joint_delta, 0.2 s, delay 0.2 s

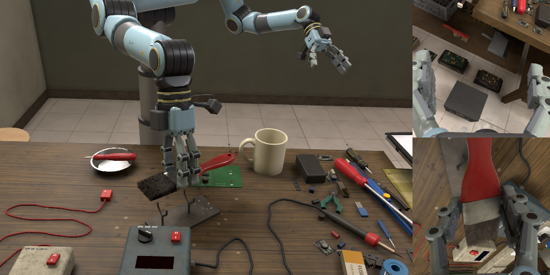R joints 54 18 39 4 -78 84, 672 -465 112, 26 -17 -95, 96 -9 28, 49. L joints 10 20 98 51 -54 -20, 590 255 142, 75 -44 -50, -40 -90 19, 104. Torso joints 638. Camera 1140 -874 567, -60 62 -50, 71 71 3

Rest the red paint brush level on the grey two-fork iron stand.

R529496365493603489491 L500500501500500500500
